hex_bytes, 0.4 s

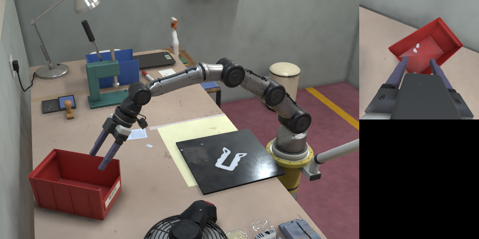R -257 740 980, -56 80 -23, -51 -11 85, 60. Camera 900, -1 53 85, 100 2 0

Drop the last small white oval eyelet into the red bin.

6DF7D056E83A6FA808413
